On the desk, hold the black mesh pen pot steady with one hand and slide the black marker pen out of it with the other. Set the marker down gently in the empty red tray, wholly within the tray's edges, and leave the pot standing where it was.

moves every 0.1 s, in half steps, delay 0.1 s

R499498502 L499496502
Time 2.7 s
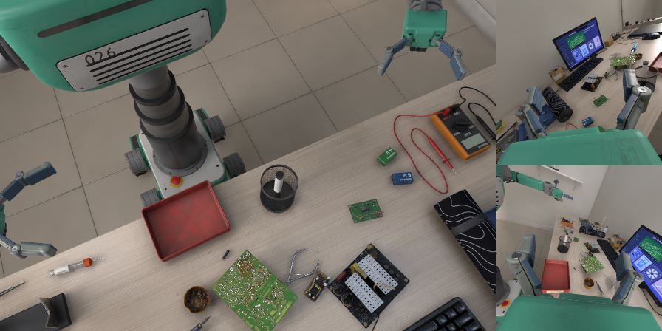C565 R427632296596507526527489404116e297620314 L579642362479507402404516522116e563640495

R506500505 L493500499
R517504511500502503500 L484506498503502500500
R538514520501502506500 L467516494504506501500
R561522530500504510492 L450524489507510501500
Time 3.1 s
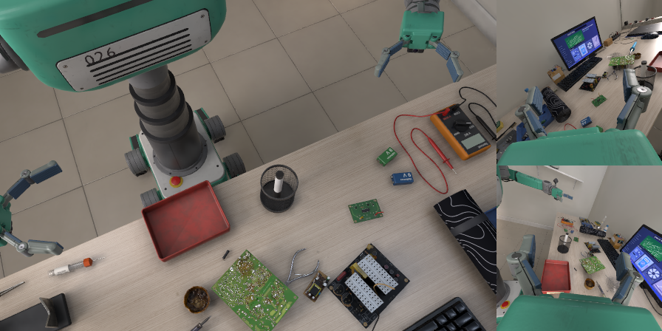C565 R430633297596508525526490404116e298618313 L577643362478508403404516523116e563640495

R578528536500506513500 L441532484510512500500
R585532541500506513479 L437536483510512500500
R586536542501506511500 L434538484510514500500
R585536541501506511472 L434538484512514501500
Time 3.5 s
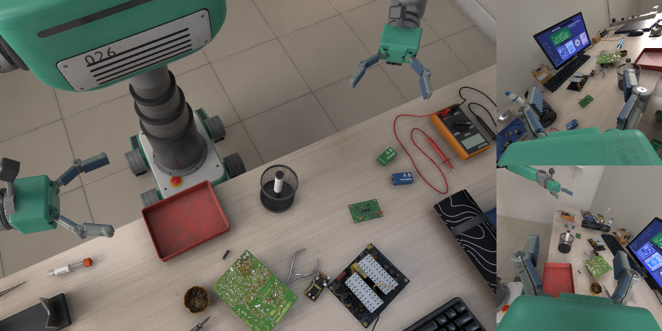C565 R446640305596516523524492403099e310610301 L565651358470514406406514532116e566637493

R585536541500506513500 L434538481512514501500
R584536538500506513485 L435540479512512501500
R584538536501506511500 L436542480510512500500
R584540536501506511486e612538448 L436540480510514500500
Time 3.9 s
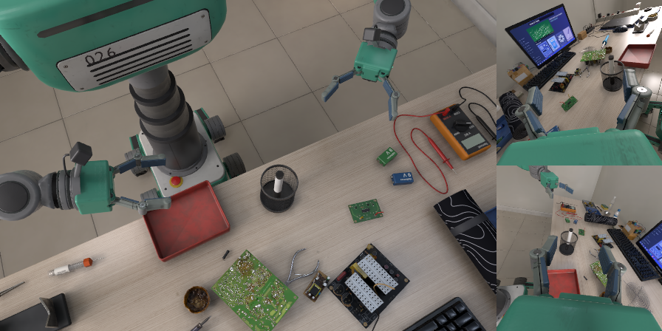C565 R465648313595525519521495402067e330617285 L551660354461521410409509541116e572634487

R584542536501506511500e617536458 L438542479510514500500
R582544534500508513495e620532467 L439542477512514501500
R582548532500508513500 L440544476512512501500
R580548530500506513500 L443544475510512500500
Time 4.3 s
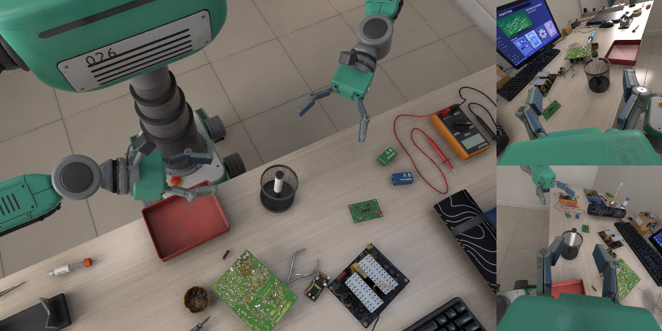C565 R483658320593534516517498402050e354624276 L539669349452527417414505551116e580632476

R574548525501506511500 L447544476510512500500
R565544521500506510500 L456540478510512500500
R549536516499504507500 L465532483508508499500
R530522511499504504500 L477520487506504499500
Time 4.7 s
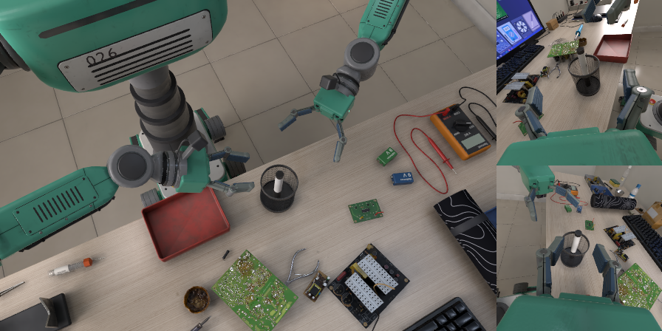C565 R499668325590542513514500401050e376630275 L529679344445533423419501558116e587630461

R512510504 L487508494
R503502502 L493500499500502500500
hold
hold
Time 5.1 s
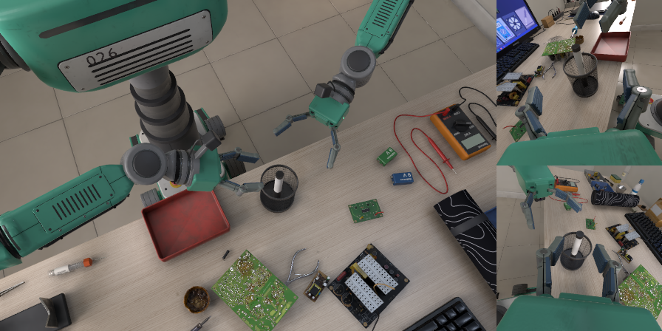C565 R502671326590543511513500401050e382632275 L527681343444534424420500560116e589631455

hold
hold
R497496500 L497494500
R496494499 L496492502
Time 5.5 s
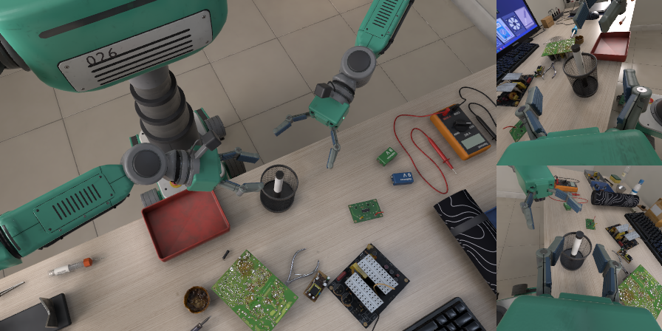C565 R502671326590543511513500401050e383632275 L527681343444534424420500560116e589631455

R494494501 L496492502
hold
hold
hold
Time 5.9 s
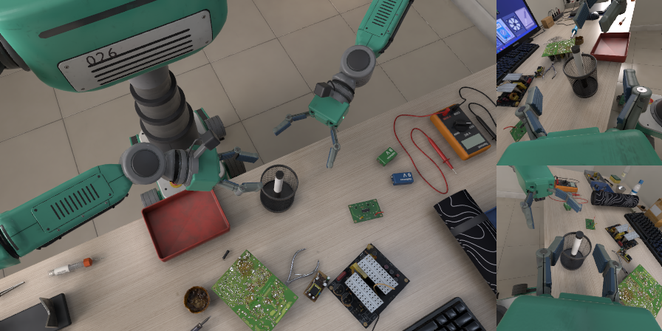C565 R501671326590543511513500401050e382632275 L527681343444534424420500560116e589630455

R504502501 L491504493
R513510503 L482516484
R522518505502500501500 L477532471
R526522505 L472540465501500498500
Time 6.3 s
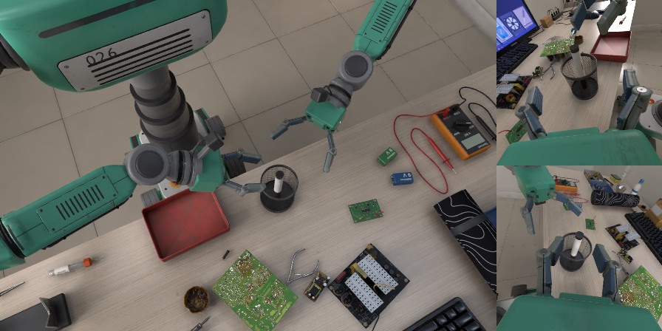C565 R503672326590543511513500401050e384633275 L524684340444534425420500560116e590632452

R530524504 L467544461
R529524505500500500489 L465542457500500500489
R526522505 L467536461
R522518505498500499486 L470526466500500500482
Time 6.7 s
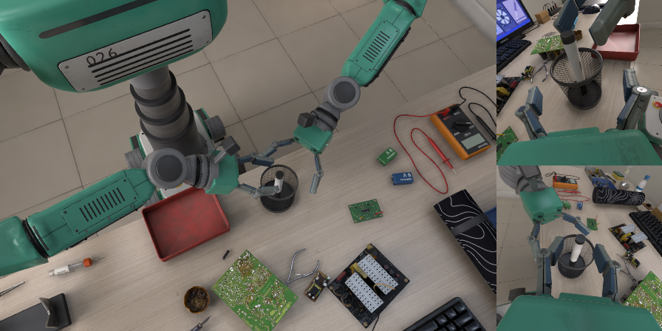C565 R511679327589544512513501401050e391638277 L517694331443534425420499560116e591643437

R516512502 L479516475
R509506502 L485508483
R502502501
L496498499
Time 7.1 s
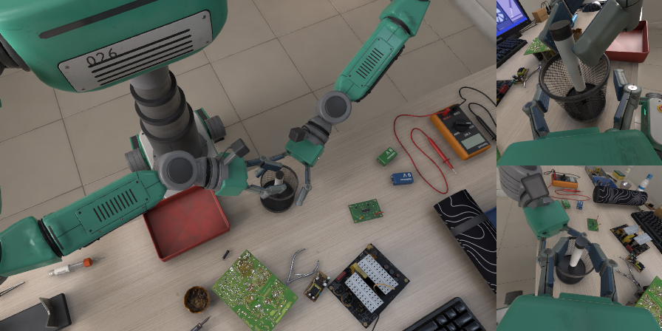C565 R514681327589543511513500401036e394640278 L514697327443534425420500560098e591647431

hold
L496496502501500498476
hold
L497496500498500499500
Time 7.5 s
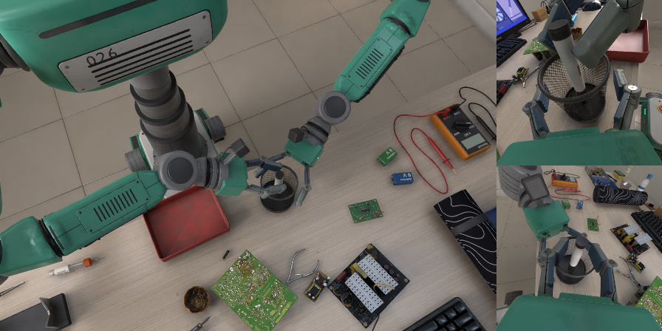C565 R514681327589543511513500401036e394640278 L514697327444535425420500560098e591647431

hold
hold
hold
R497496500501500498476
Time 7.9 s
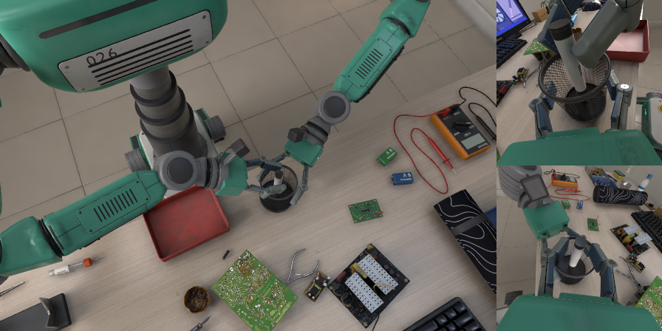C565 R514681327589543511513500401036e394640278 L514697327444535425420500560079e591647431

L499496502500500500493
R497498500500500500500
hold
R499496502 L497496500500500500504
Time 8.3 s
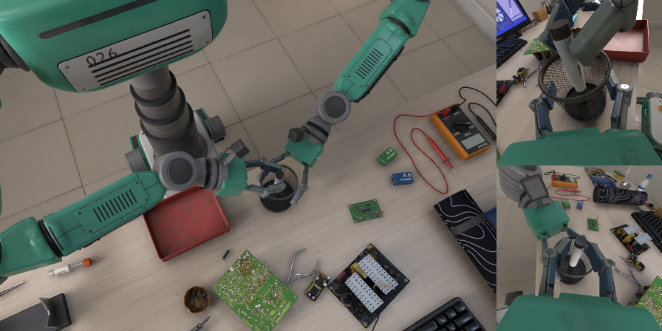C565 R514681327590543512513500401019e394641278 L514697327444535425420500560079e591647431

hold
hold
R496498502500500500493
hold
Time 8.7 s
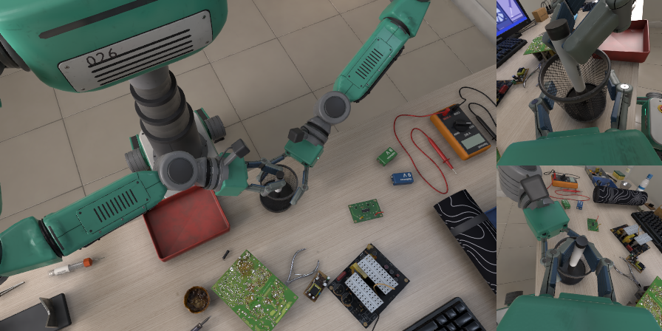C565 R514681327590543512513500401017e394640278 L514697327444535425420500560079e591647431

hold
hold
hold
hold
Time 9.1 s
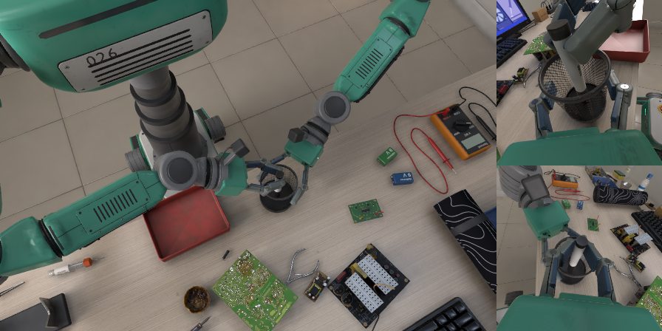C565 R513681327589543512513500401017e394640278 L514697327444535425420500560079e591647431

R497486500
R497470500
R499446502
R499426502
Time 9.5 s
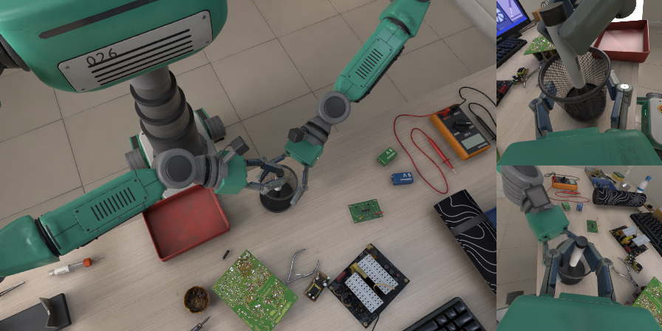C565 R513677327589543512513500401017e394638278 L514697327444535425420500560079e591647431

R499414502
R497410500
R497420500497496500500
R496436502493492499500
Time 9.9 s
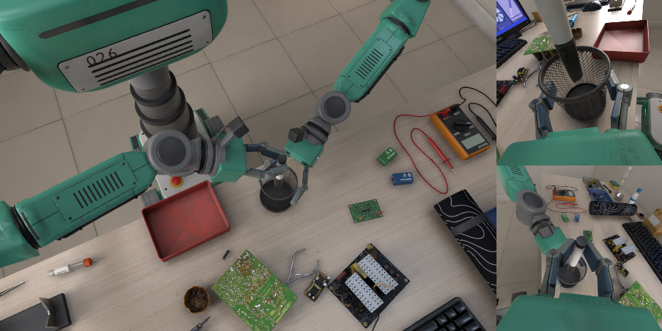C565 R514658327589543512514499401017e394619278 L514697327444534425420500560079e591647431

R492456501486484499500
R486472499478478498500
R479480494474474497500
R474486495474472497500 L499496502500500500537
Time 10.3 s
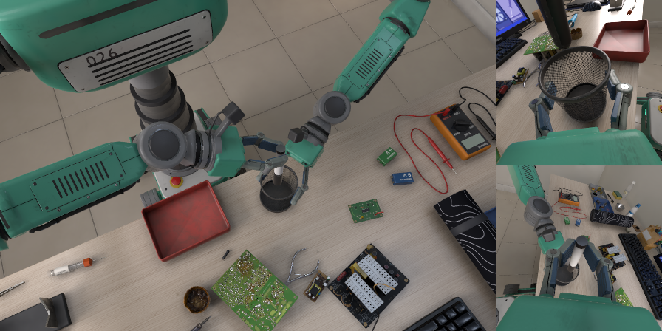C565 R512652327588544518525488404017e392608279 L514697327444534425420500560079e591647431

R471492495474472500500
R468496495473472499500
R467500494473472499500
R463502492473472499500
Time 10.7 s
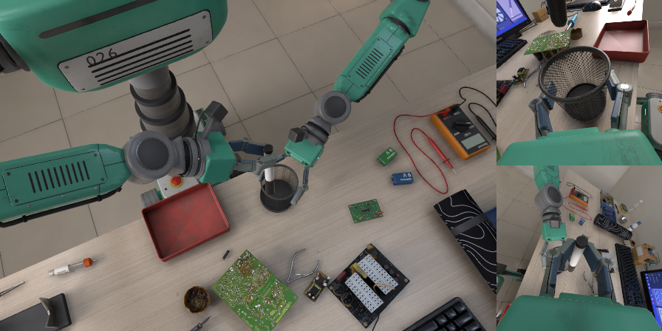C565 R506651326584547526543470415017e388594282 L514697327444534425420500560085e591647431

R463504492473472499500
R462506493474472500500
R462508493473472499500 L504494508
R462508493473472499500 L511488519501500498500
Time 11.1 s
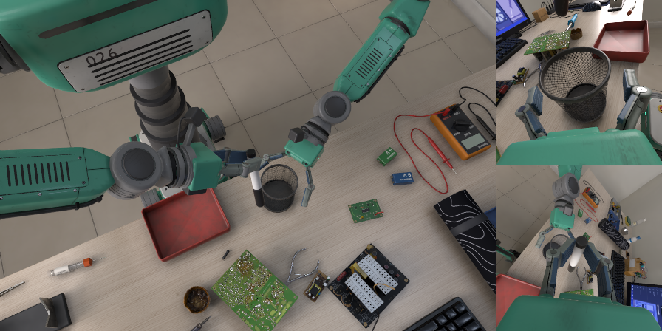C565 R499653324579552533559454433017e385583287 L514697327444534425420500560116e591647431

R462510493473472499500 L523478536502500497500
R464510494474474500500 L531470545504500495500
R470510496480478500500 L529472541507502495500
R477506497484484500500 L521476529508504493500
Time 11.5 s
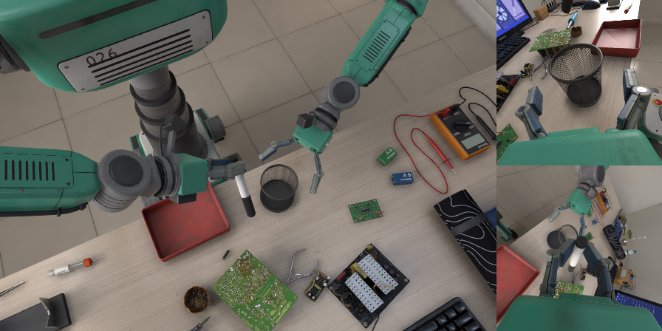C565 R492655322572558537569443455017e383576291 L520693334445537426420500560116e591640439

R481506495487486500500 L518478522508504493500
R481504495487488500500 L517478524508502493500
R481506498488488499500 L515478522508502493500
R482504496488488499500 L514476518509504492500
